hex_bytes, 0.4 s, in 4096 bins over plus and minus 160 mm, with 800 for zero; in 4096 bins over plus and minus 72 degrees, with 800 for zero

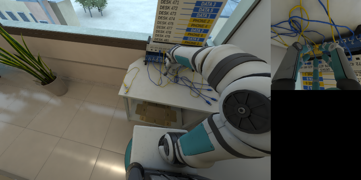R 289 455 569, 33 75 58, -9 -58 81, 38, tips 0 -27 147, 26 -8 146, 16 22 146, -16 22 146, -26 -9 146. Base. Camera 616, 0 81 59, 100 0 0

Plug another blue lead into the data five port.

31F5C19139477679AEC20800800800800800800800800800800800800800800800800800800
